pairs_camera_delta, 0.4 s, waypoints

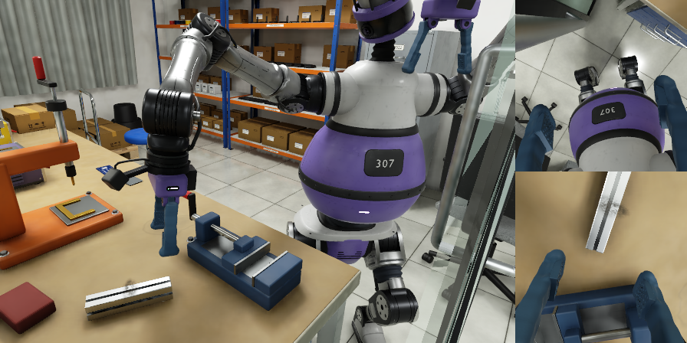R -161 107 563, -14 93 34, -43 -36 83, 71. L 355 -206 646, -2 92 38, -100 1 -6, 100. Camera 445, 2 -92 -38

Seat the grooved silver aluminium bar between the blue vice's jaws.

R: position x=-6 y=+50 z=+12 rotation rx=-1.1 ry=+4.3 rz=+2.2 | L: position x=+0 y=+0 z=+0 rotation rx=+0.1 ry=+0.0 rz=+0.0
